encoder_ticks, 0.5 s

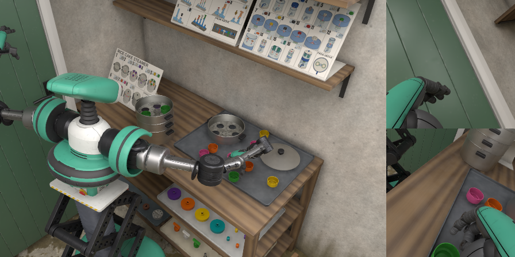R joints 91 81 -94 67 129 -93 -90, 396 -497 869, -23 4 -97, 20 98 -1, 40, tips 15 9 124, 15 85 125, 7 44 74, -10 40 66, -22 39 60. L joints 127 108 -17 125 82 -107 36, 149 472 1382, 72 30 -62, -44 -49 -75, 96, tips 15 12 123, 21 -106 124, 4 -106 125, -13 -107 122, -28 -104 102. Torso joints 217. Base. Camera -699 -896 2052, 68 38 -63, 49 -87 0
3079,2968,982,2815,3521,993,1020,40,15,9,124,15,85,125,7,44,74,-10,40,66,-22,39,60,3495,3282,1852,3467,2979,830,2460,96,15,12,123,21,-106,124,4,-106,125,-13,-107,122,-28,-104,102,217,0,0,2048

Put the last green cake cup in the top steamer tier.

3059,2934,982,2772,3526,1003,1003,40,15,9,124,15,85,125,7,44,74,-10,40,65,-21,39,60,3495,3281,1854,3466,2979,829,2460,96,15,12,123,21,-106,124,4,-106,125,-13,-107,122,-28,-104,102,217,0,0,2048
